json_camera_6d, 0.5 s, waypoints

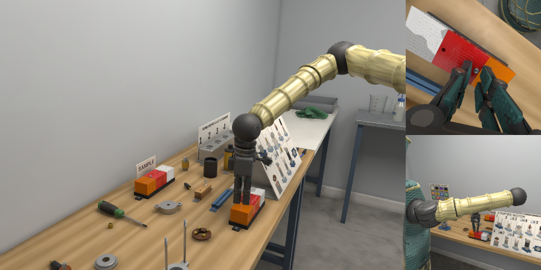R 125 198 1028, -2 95 30, -20 29 -94, 17. Camera 1435, 3 -95 -31
{"arm": {"position": [0.125, 0.198, 1.028], "rotation": [0.980, 0.083, -0.182, -0.198, 0.293, -0.935], "gripper": 0.017}}

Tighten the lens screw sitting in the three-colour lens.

{"arm": {"position": [0.125, 0.201, 1.021], "rotation": [0.928, -0.089, 0.361, 0.371, 0.293, -0.881], "gripper": 0.017}}
